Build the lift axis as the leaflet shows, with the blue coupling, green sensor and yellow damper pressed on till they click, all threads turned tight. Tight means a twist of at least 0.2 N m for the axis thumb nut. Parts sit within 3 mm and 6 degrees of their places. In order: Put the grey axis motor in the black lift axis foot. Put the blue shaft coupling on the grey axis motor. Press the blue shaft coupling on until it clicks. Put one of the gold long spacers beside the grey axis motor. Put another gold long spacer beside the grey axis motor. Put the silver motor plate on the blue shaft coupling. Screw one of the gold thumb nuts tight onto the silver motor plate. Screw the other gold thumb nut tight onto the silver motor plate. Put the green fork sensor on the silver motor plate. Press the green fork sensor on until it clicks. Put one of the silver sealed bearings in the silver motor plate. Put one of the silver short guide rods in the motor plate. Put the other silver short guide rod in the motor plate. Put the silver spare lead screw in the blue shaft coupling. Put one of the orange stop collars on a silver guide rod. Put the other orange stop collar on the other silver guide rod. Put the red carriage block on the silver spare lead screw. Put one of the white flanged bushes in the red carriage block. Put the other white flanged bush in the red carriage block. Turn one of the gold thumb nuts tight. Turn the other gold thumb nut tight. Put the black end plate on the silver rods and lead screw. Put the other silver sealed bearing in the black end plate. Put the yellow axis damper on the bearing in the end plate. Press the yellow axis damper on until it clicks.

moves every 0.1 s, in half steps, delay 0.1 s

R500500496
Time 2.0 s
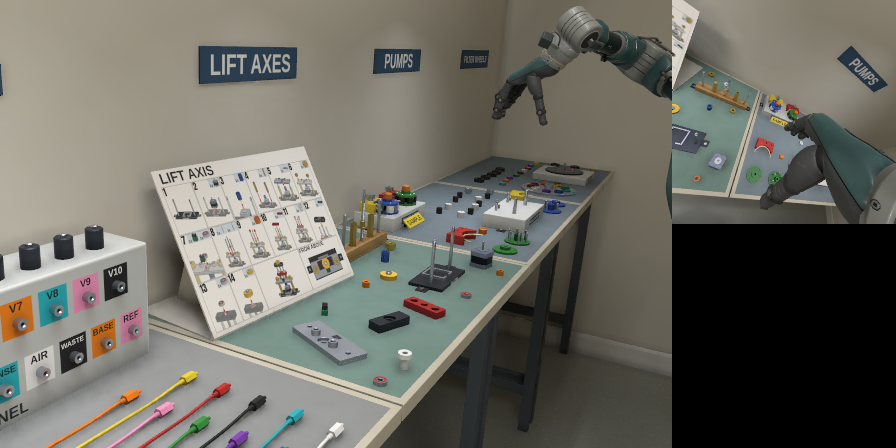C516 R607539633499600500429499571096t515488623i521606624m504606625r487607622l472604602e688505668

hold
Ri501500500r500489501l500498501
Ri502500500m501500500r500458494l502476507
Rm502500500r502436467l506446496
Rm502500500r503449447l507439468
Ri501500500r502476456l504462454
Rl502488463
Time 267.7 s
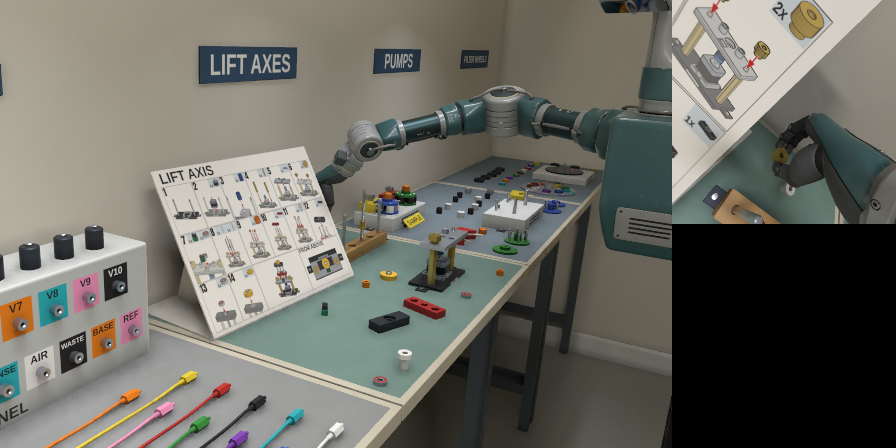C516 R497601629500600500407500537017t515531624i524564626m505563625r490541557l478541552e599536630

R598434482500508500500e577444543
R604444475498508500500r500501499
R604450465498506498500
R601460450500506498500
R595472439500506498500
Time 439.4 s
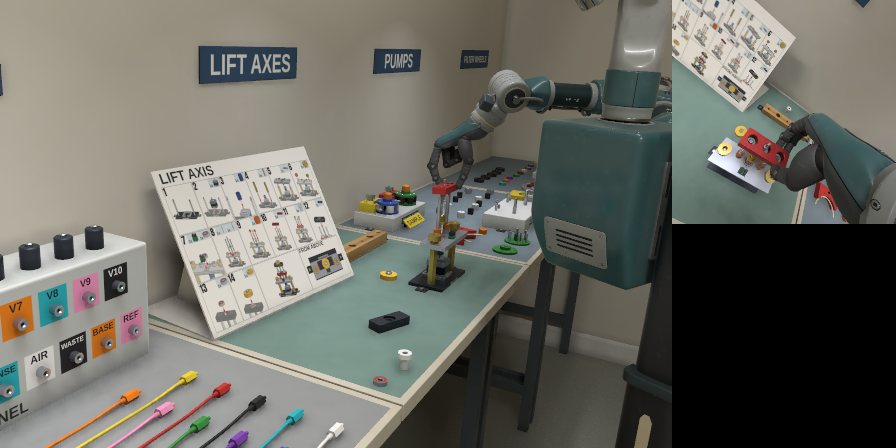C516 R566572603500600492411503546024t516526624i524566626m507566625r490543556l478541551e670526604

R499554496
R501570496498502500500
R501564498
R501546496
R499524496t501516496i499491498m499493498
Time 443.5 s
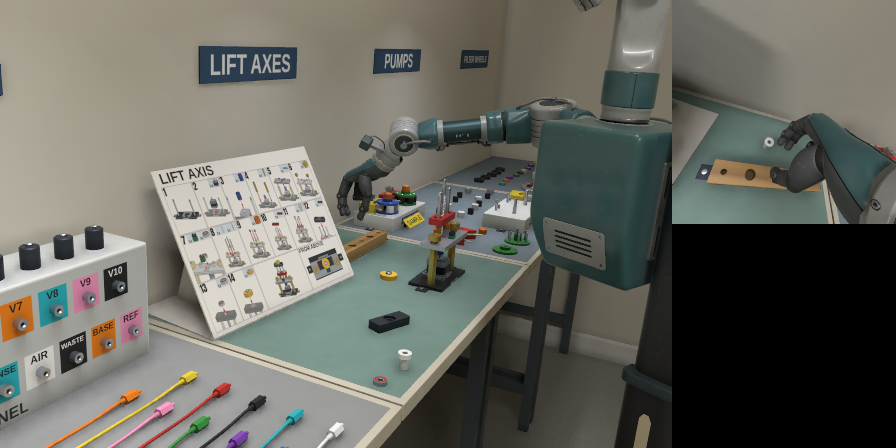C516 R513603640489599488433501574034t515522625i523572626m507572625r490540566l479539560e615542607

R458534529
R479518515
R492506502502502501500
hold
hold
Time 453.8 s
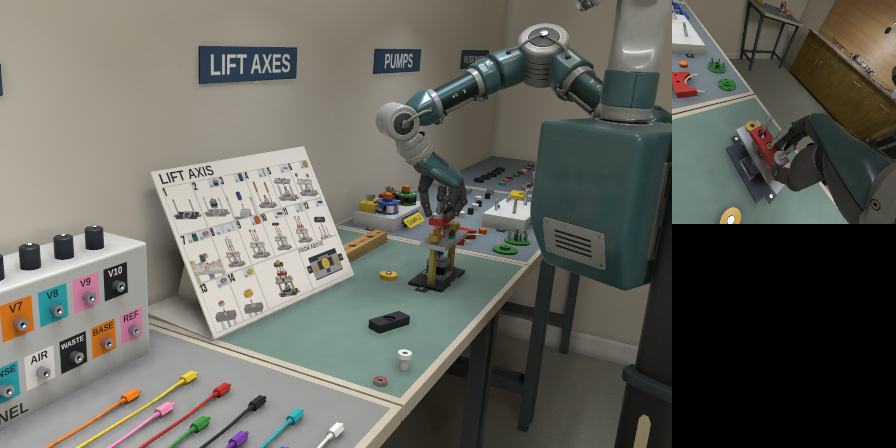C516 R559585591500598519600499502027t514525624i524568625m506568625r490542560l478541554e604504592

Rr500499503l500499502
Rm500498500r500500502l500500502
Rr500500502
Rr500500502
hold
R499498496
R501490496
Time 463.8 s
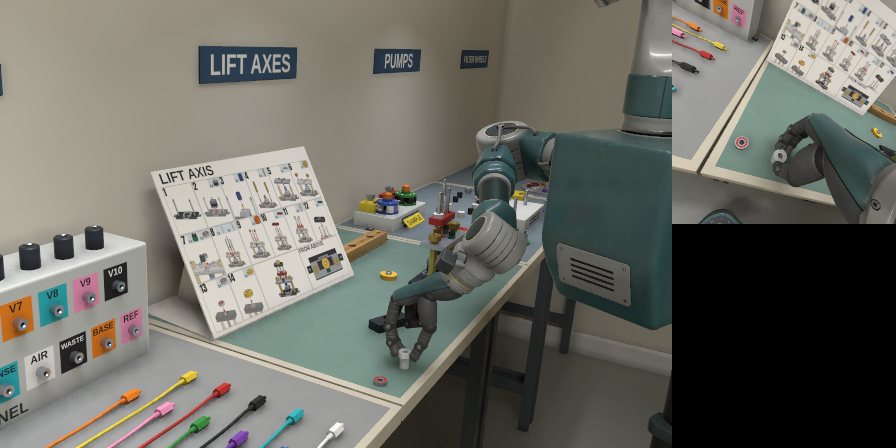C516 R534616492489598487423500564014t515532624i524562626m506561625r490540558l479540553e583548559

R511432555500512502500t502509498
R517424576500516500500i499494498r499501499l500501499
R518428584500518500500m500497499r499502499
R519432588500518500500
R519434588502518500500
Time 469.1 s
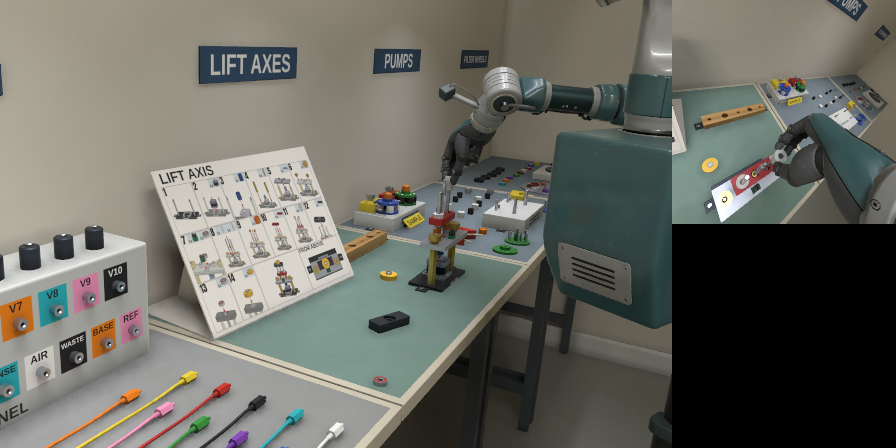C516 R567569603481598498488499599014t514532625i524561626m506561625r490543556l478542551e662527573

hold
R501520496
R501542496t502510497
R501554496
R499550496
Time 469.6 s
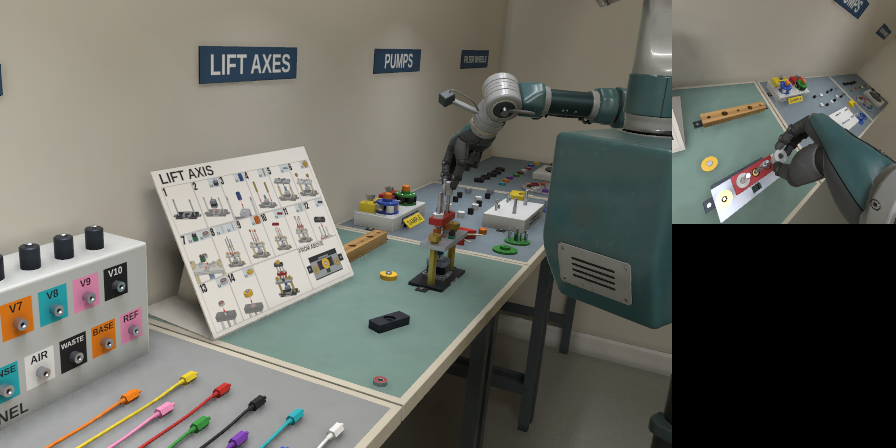C516 R567573603482598498489500599014t514532625i524561626m506561625r490543556l478542551e662529573

R499536496
R499524496502500500500
R499514496
R499512496
hold
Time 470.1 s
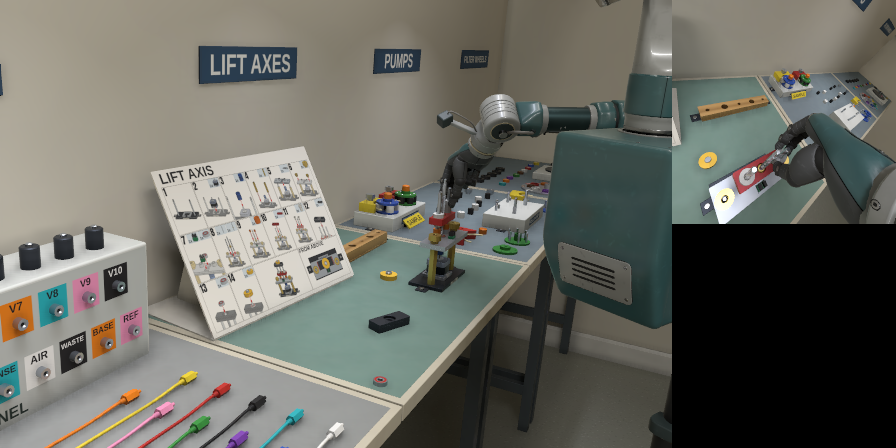C516 R567582603482598499489499599014t514532624i524561626m506561625r490543556l478542551e662532574

R500502498
hold
hold
hold
R499498496
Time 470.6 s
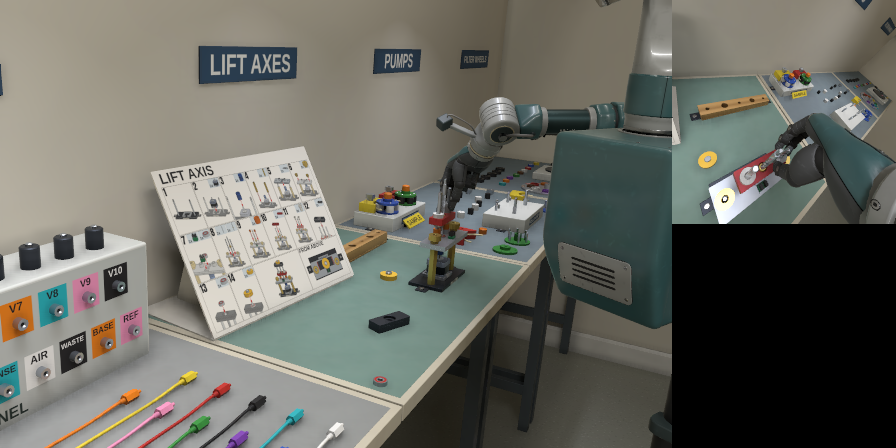C516 R567583603482598499489499599014t514532624i524561626m506561625r490543556l478542551e662533574

hold
R499500496
R501504498
R501508498
R500510498t503509498
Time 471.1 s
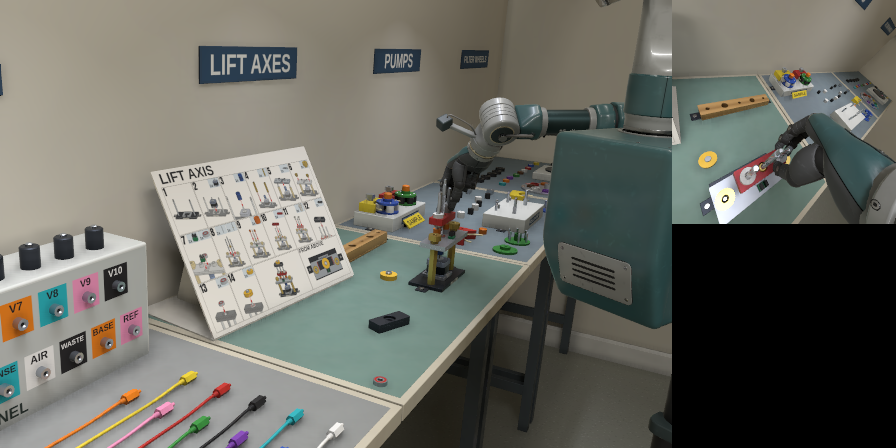C516 R567583603482598499489499599014t514532624i524561626m506561625r490543556l478542551e662533574

R499508496t501505499i499497499m500498499
R499504496t499500500i500499500m500500501
Rt499499500i500501500m500501500
R499500496498500500500t500499500i500502500m500502500
Rt500498500i500502500m500503500
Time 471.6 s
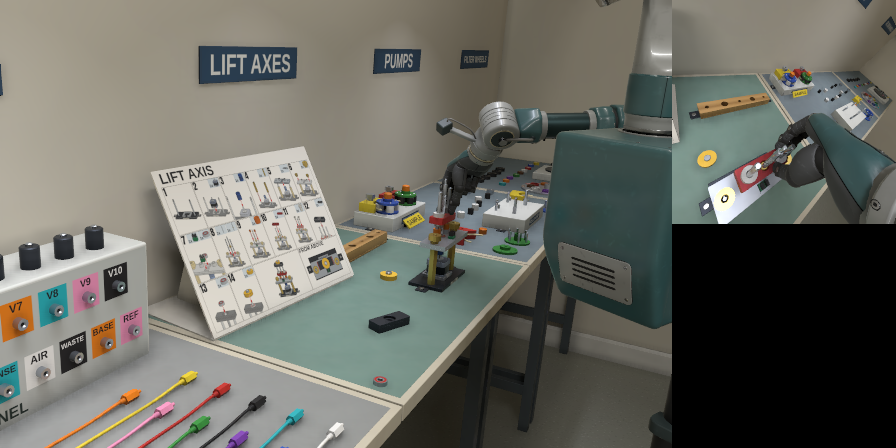C516 R567585603482598499488499599017t514530625i524563626m506562625r490543556l478542551e662534574

Rt500497500i500503500m500503500
Rt501493500i500506500m500508500r500499504l501498502
Rt501493500m500508500l500499503
Rt501495499m500505500r500498507l501498506
Rt501499500m501500500l500500504
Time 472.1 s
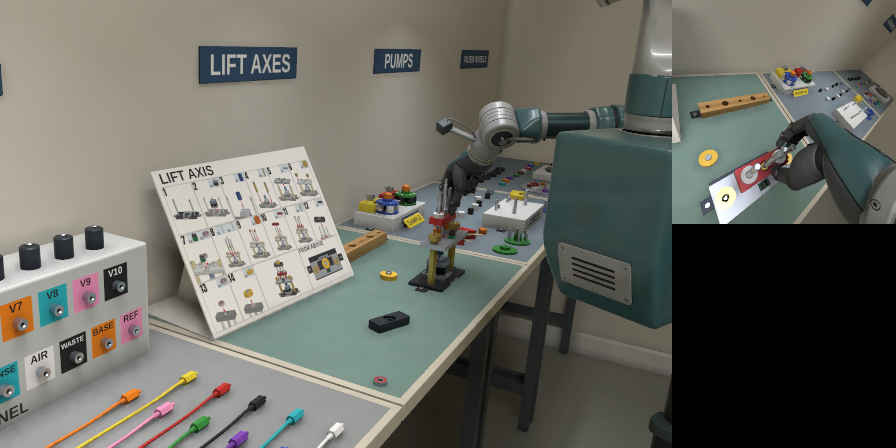C516 R567585603481598498488500599031t515524625i524569626m506570625r490542559l478541553e662534574

Rr500501503l500500502
Rt500501500r500500502l500500502
Rt500501500r500500502
Rr500499503
Rr500500501l501500501
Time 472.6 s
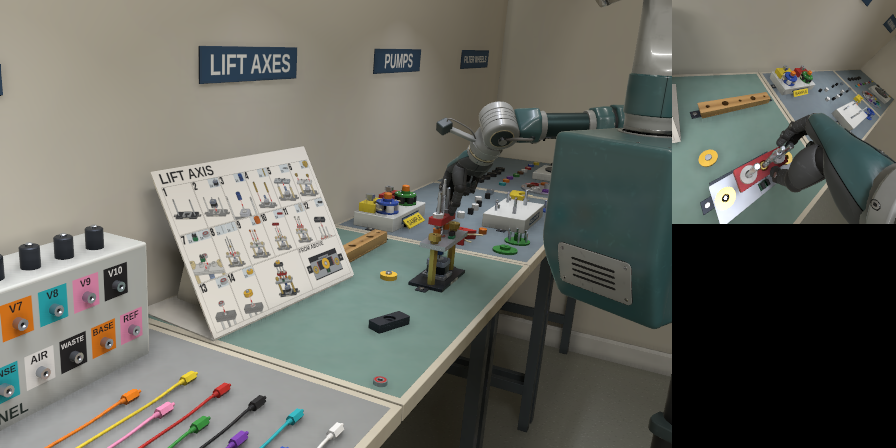C516 R567585603481598498488500599030t515524624i524570626m507569625r490541565l478540558e662534574

Rr500500501
hold
R500494498l500499501
R500484498502502500500
R500468498
R499452496
R499442496
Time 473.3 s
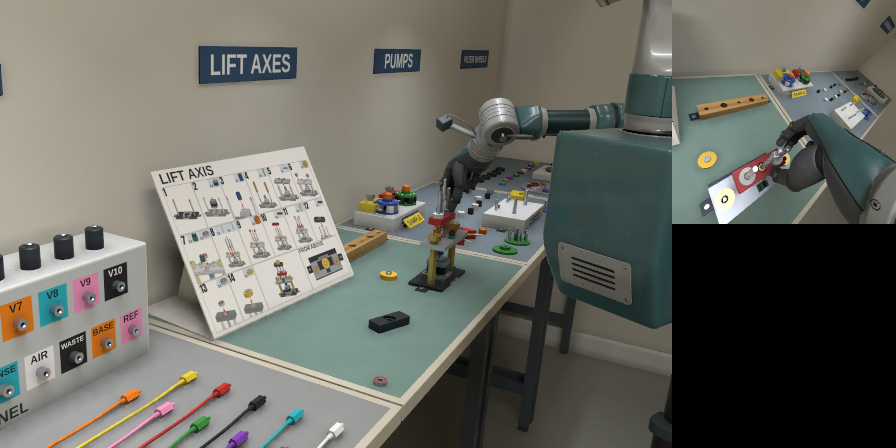C516 R567582603482598499489499599030t515524625i524570626m507569625r490541566l478539559e662533574

R499438496
R488438503500488500500t500499500m500501500e499476496
R473440515500470498500e491476498
R451460526501456498500
R435498536501450498500
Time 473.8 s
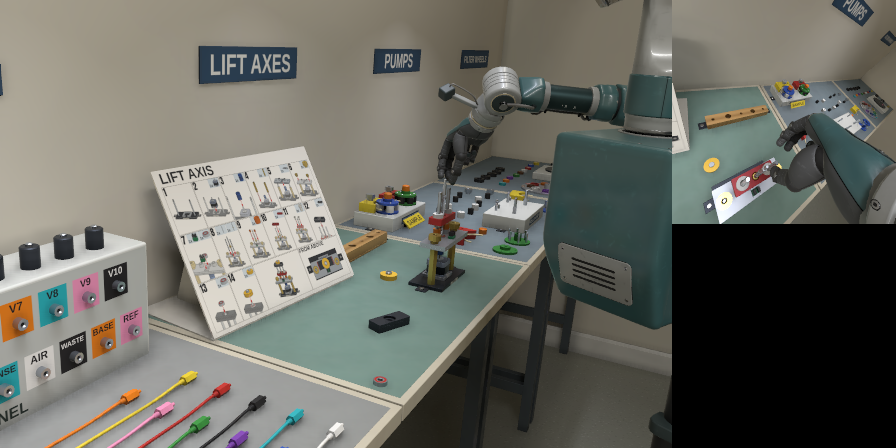C516 R565567604482598497480499598031t515523625i524570626m507570625r490541566l478539559e661527573

R426532541501454498500
R422544544502462500500
R430538535502474500500
R446530525502486500500
R466518514
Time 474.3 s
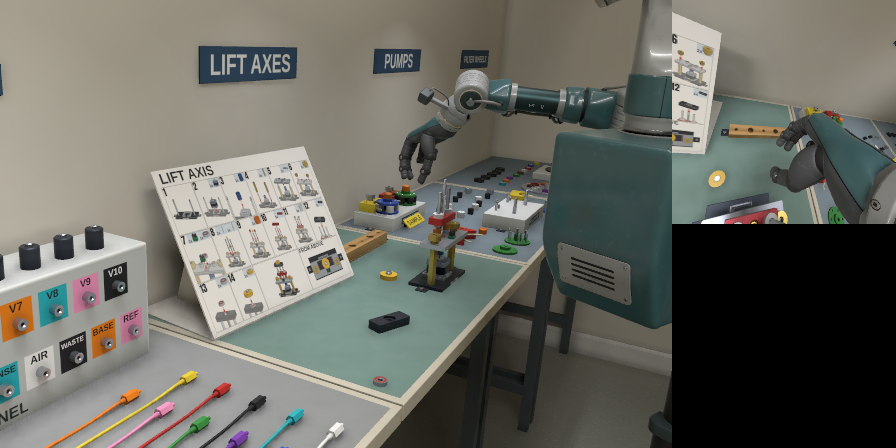C516 R547572615487599492447500585032t515523625i524570626m507570625r490541566l478539559e647530577

R485508506500500502500
hold
hold
B500499500
R499500496 B500493500
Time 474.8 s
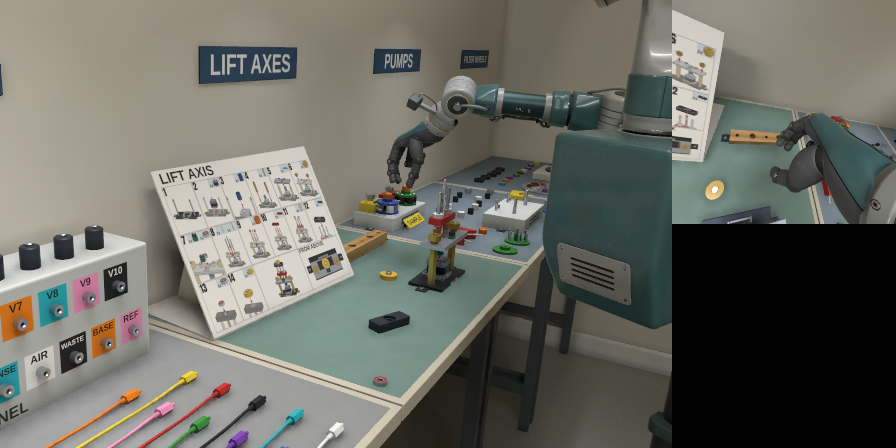C516 R543575617487599492445499584032t515523625i524570626m507570625r490541566l478539559e643531577

B501483500
B501471500
B501461500
B501455500
B502453500
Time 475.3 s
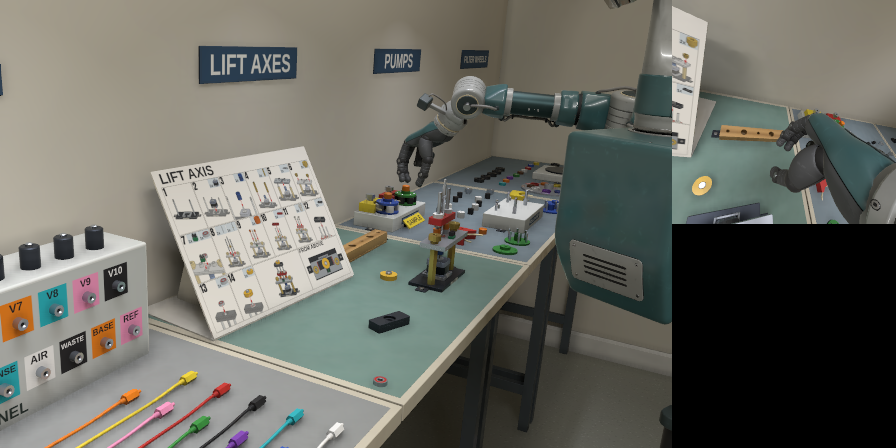C516 R550575623487599492445499584032t515523625i524570626m507570625r490541566l478539559e651532583

B502456500
B501462500
B500472500
B500484500
hold
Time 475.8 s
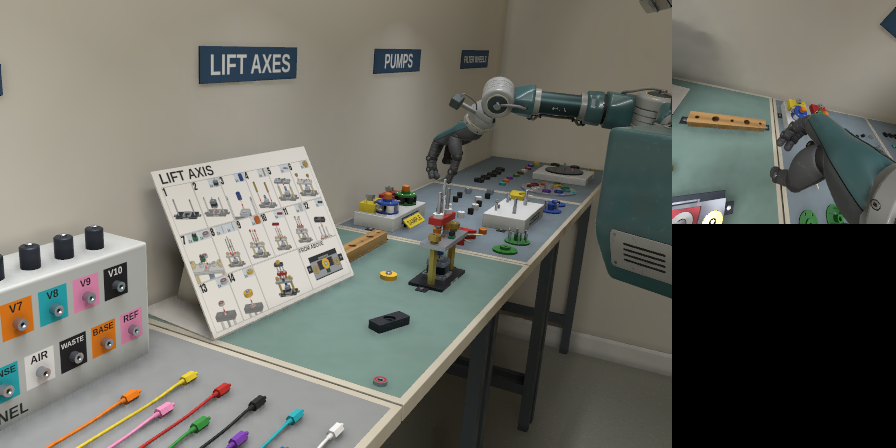C516 R569575637486599492445499584032t515523625i524570626m507570625r490541566l478539559e669531597

hold
hold
hold
hold
hold
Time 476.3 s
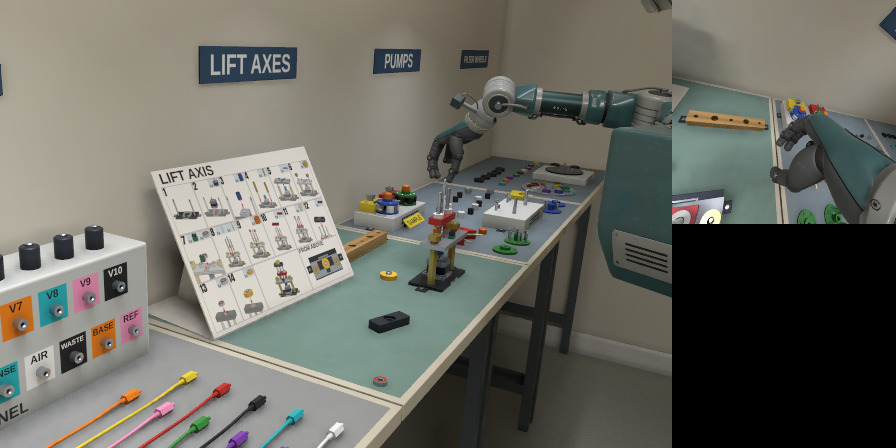C516 R568575636487599492445499584032t515523625i524570626m507570625r490541566l478539559e669531597

hold
hold
R501508479500492500500
R505518460502482500500
R509530436501470498500
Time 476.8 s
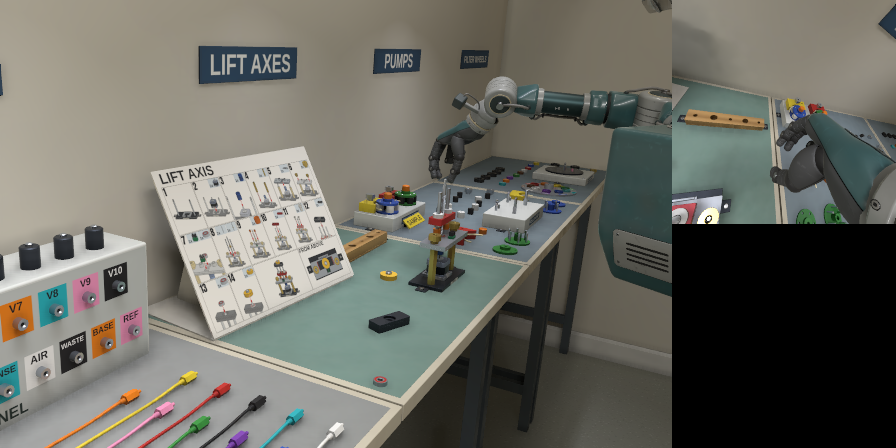C516 R569576634487599491442499582032t515523625i524570626m507570625r490541566l478539559e671532597

R511536419501460498500
R511542409501456498500
R509540411501458498500
R507534426501464498500
R505524445501474498500
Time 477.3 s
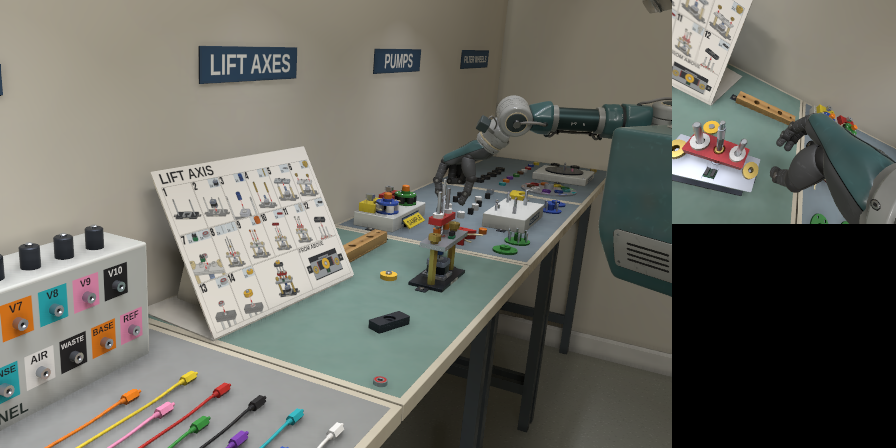C516 R571585616492599490420499560032t515523625i524570626m507570625r490541566l478539559e678537596

R503512470500486500500
R501504487
hold
hold
hold
hold
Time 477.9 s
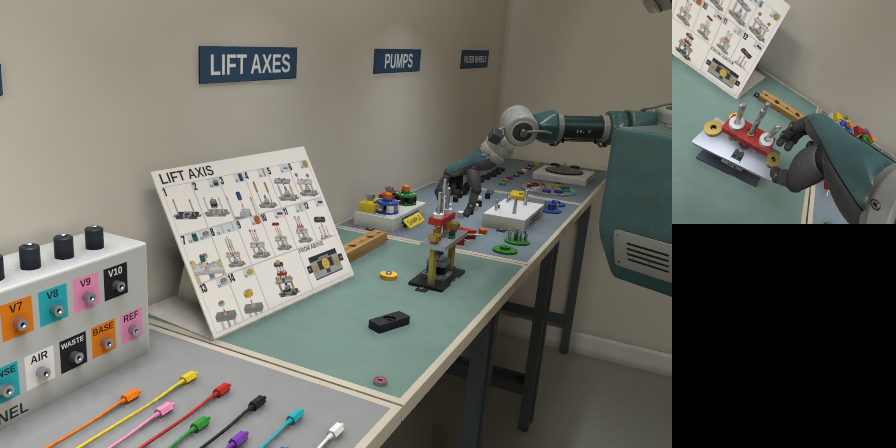C516 R572588609494599489413500550032t515523625i524570626m507570625r490541566l478539559e679538596

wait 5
R501514498
R502528500
R501534498500500498500
R499528496
R497520495
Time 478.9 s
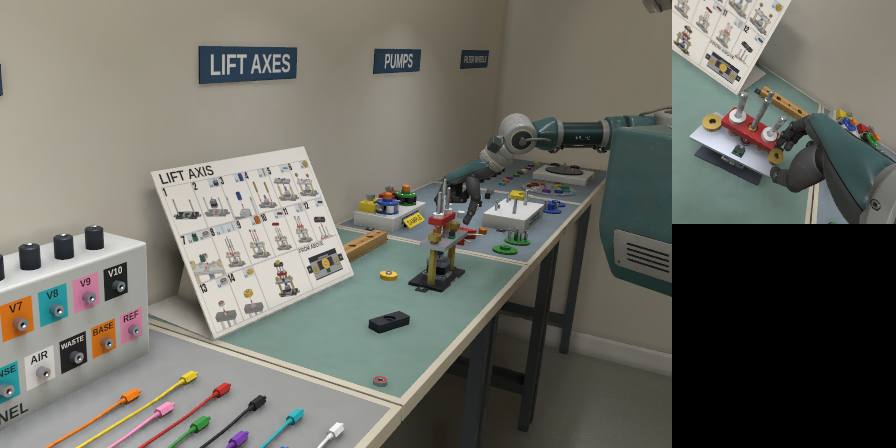C516 R573594610494599489413500550032t515523625i524570626m507570625r490541566l478539559e679540596

R499514494t500504500i500495499m500497500
Rt500506500i500493499m500495500
hold
Rt500505500i499500500m500495500
Rt500505500i499501500m500495500
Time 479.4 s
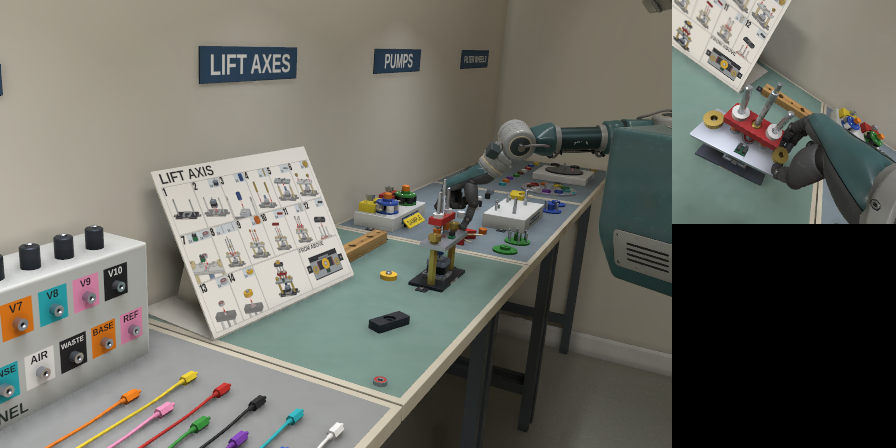C516 R572596609494599489413500550022t515528625i524565625m507566625r490541566l478539559e679542596

Rt500500499m500498500
Rt501510497i499493498m499496498r500500499l500500499
Rt502518494i499488497m499492496r500500497l501500497
Rt502519494m499491496
Ri499489497r500500497l501501497
Rt502518494m500492497r500500497l501501497
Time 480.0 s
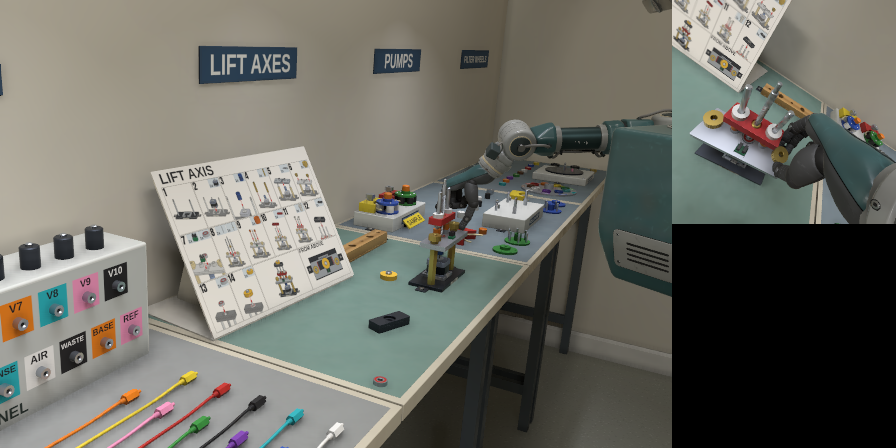C516 R572596609494599489413501550018t515531624i524565625m506563625r490541564l479539557e679542596

hold
Ri498489497r500500497l500500498
Rl500500498
Rr500501497l500500498
hold
hold
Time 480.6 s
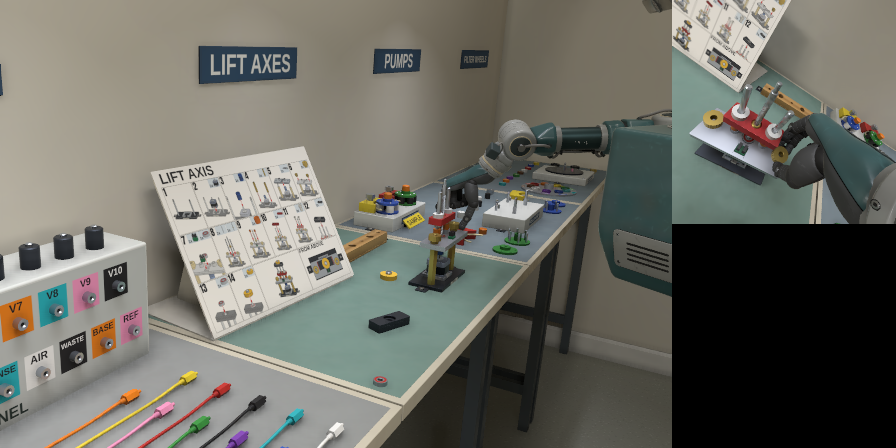C516 R572596609494599489413500550017t515531624i524565625m506563625r490541559l479540553e679542596

Rr500501498l500501499
R499498494
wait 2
R499498494502514500500t503522492i498486495m500491496r500501499l500501499
R499500494502528500500t503525491i498485495m500490496e496492501
R499500494500536500500t504526490m500489495
R499498496500538500500
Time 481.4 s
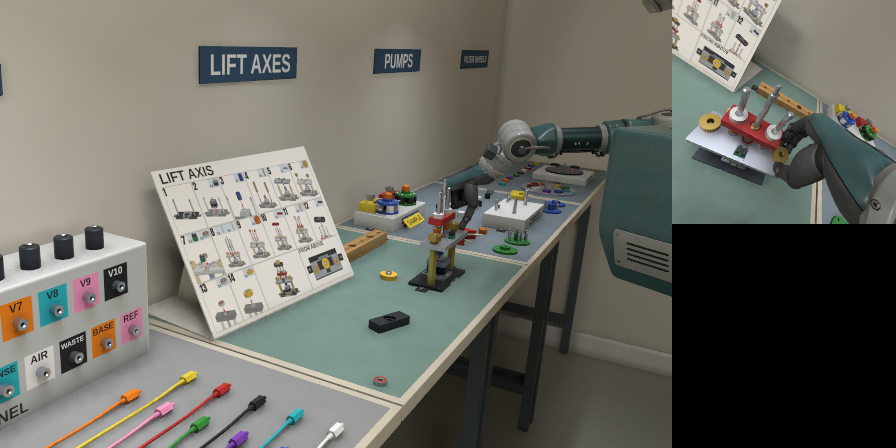C516 R572596609493599491420500560016t512532624i525564625m507563625r490543556l478542551e678540596

R499498496500538500500t507525490i497486495m499488495
R499498496500538500500t509525490
R500498498500538500500
R501500498501540498500
R501500498501540498500
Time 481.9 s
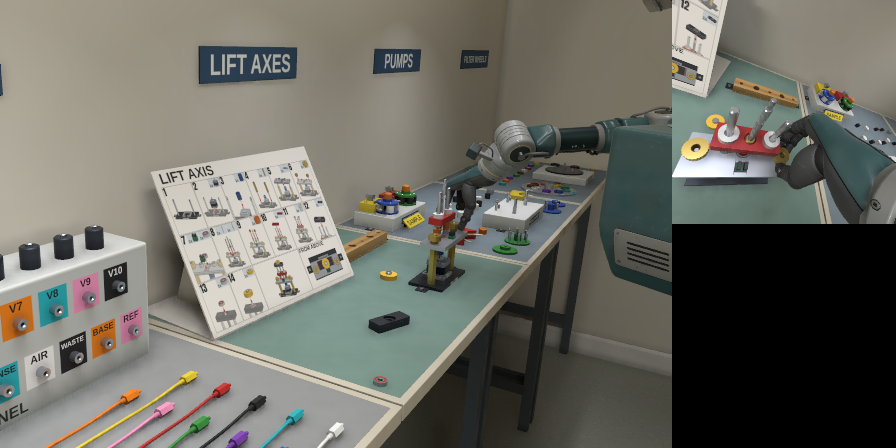C516 R572596609490599492441500581016t510532623i525563625m506564625r490543556l478542550e675540597

R501500498500538500500t511525490m499486494
R501498498500538500500
R501498498500536498500t513525490
R501500498501524498500
Rt514525490i496487495
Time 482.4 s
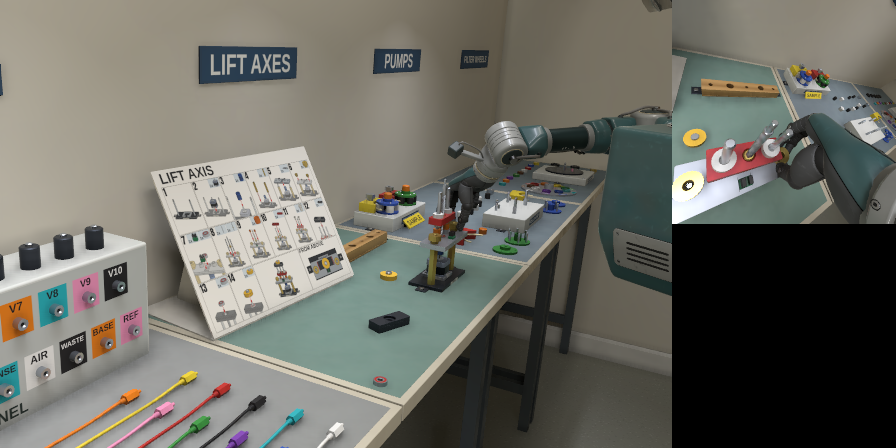C516 R572596608489599496471500596016t510533623i525562625m506564625r490543556l478542550e668540598

hold
hold
Rt508513497i498492498m500494498
Rt498500500i501499500m500503501
R495498497t497499500i501499500m500505502
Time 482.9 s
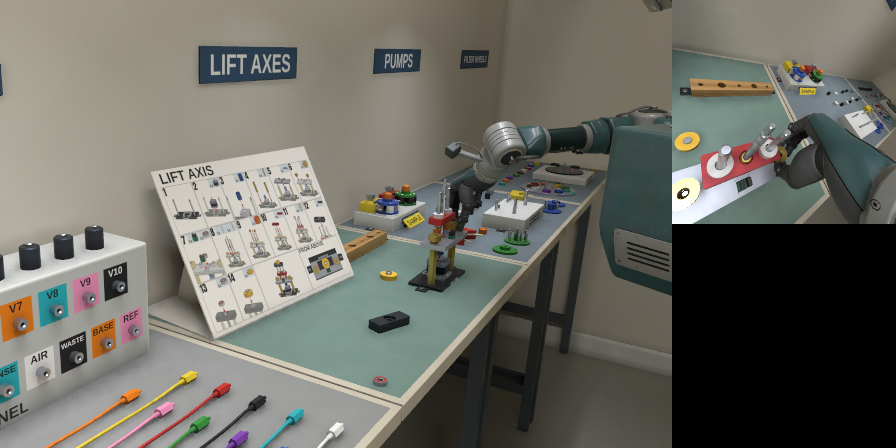C516 R573596609489599497475500597015t513532624i524565625m506560624r490543556l478542550e667540598

Rt498499499i501500499m500505501
Rt500499499i500501499m500504500
Rt500498500i500502500m500504500
Rt503494500i499506500m500505500r500500503l500499503
Rt504493501i499505501r500499504
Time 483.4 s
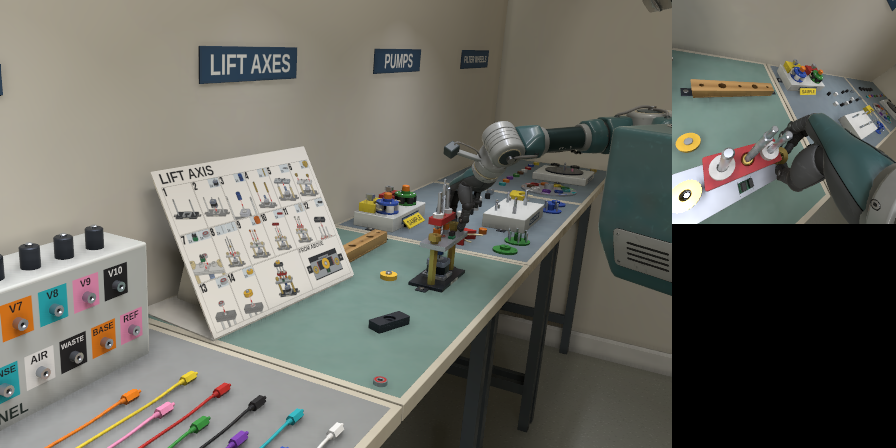C516 R572596609489599497475500597022t509529623i525566625m506566625r490543556l478542550e666540598

Rt504495501i499503500r500498507l501498506
Rt503498501l500499503
Rr499500503
Rr500500502l500500502
Rr500500502
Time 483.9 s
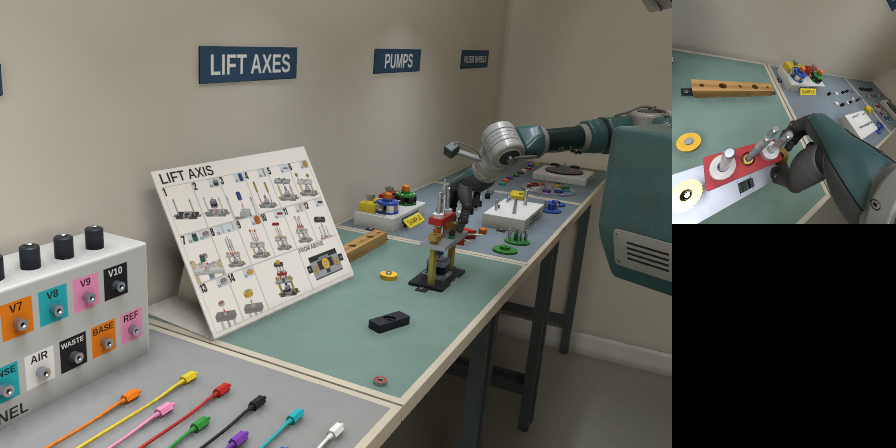C516 R572596609489599497475500597032t515523624i524570625m506570625r490541564l478540557e666540598

hold
Rr500500502l500500502
R500496498498476500500r500499501
R498492499498434500500l501500501e552496495
R500488500499408502500e566488492
R500492500501406504500l501499501e551484492
R500496500500414502500e532496494
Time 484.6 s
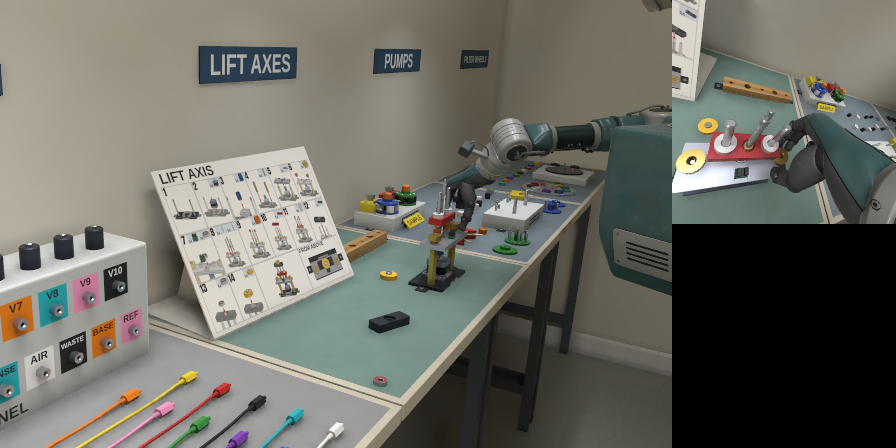C516 R572595609491599492441501581032t515523624i524570625m506570625r490540566l479540559e674539597

R498500499500442502500
R498506499t500502500m500499500
R499510496t500506500i499496500m500495500
hold
Rt500505500m500495500
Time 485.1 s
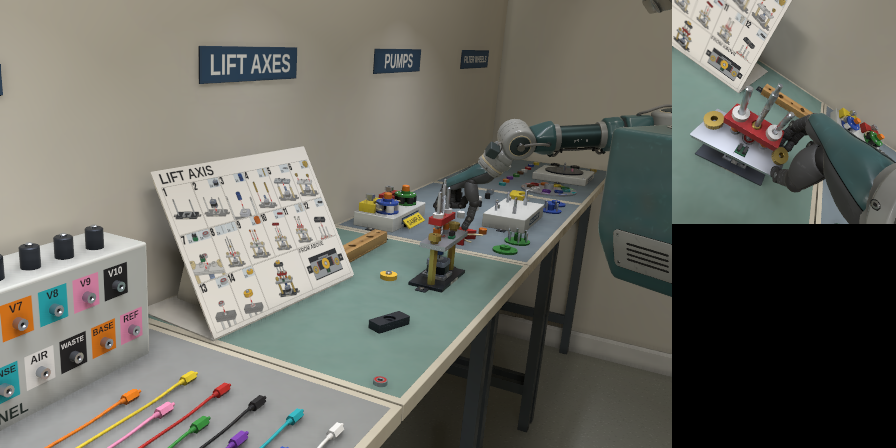C516 R572596609494599489413501550029t515525624i524570625m506569625r490540566l479539560e679539596

Rt500505500i500496500m500495500
Rm500495500
Rt500499500i500496500m501500500
Rt501509497i500498499m500496498l500500499
Rt502520494i499493498m500491496r500500497l500500498
Rt503526491i498490497m499488495l501500497
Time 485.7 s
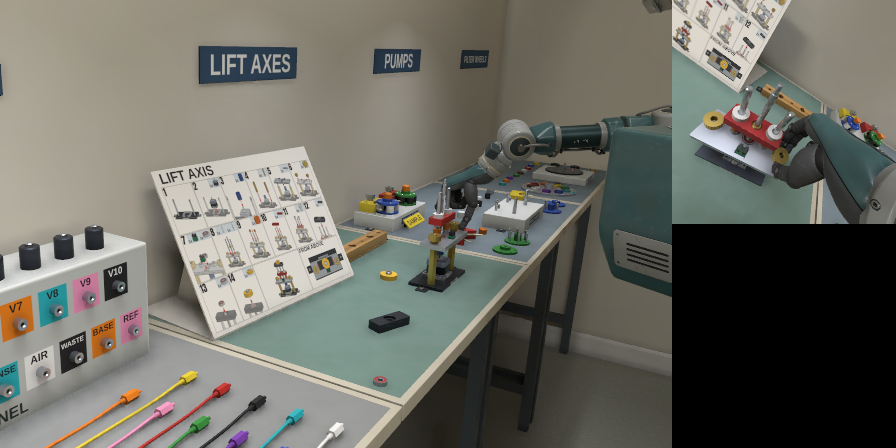C516 R572596609494599489413500550019t515530624i524565625m506564625r490540566l479539559e679539596

Rt503524491r500500497
Ri498489497m500488495r500500497l501501497
Rt503524491i499488496m500487495r500500497
Rt503527490i499487496m500486494r500500497l500500498
Rt503527489r500500497l500500498
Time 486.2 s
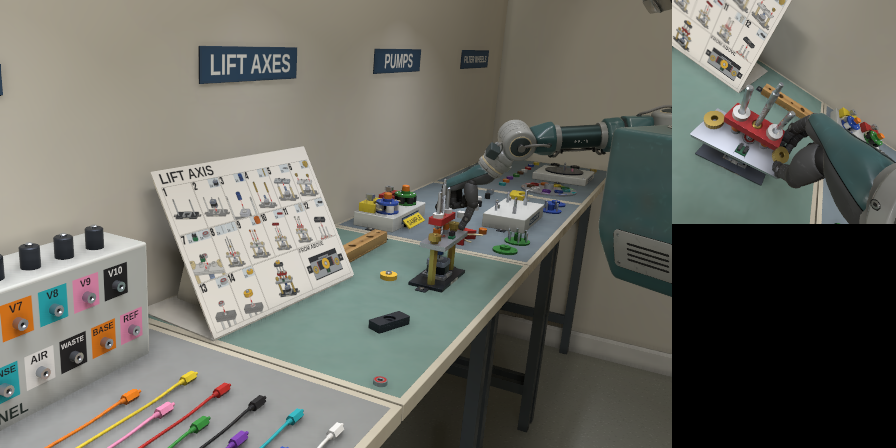C516 R572596609494599489413500550017t515532624i524564625m506563625r490540561l479539555e679539596

Rl500500498
Rr500501498l500501498
hold
R499498496500510500500
R499498496500524500500i497488496r499501499l500501499
R499498496500534500500
R499498496502538500500
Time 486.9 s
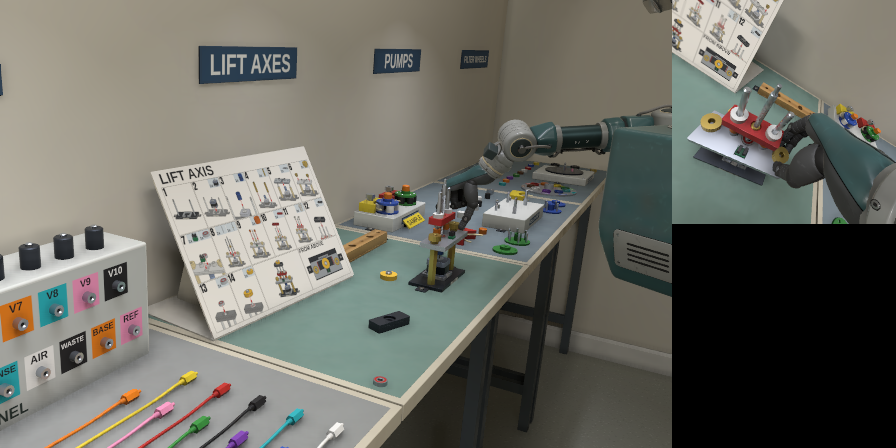C516 R572596609493599490419500559017t513532624i524564625m507564625r490541557l479541552e678539596

R500498498502538500500t507527489r500501499l500501499
R500498498500538500500
R500498500500538500500t510527489m499484493r500501499
R500498498500538500500
R499498496502538500500
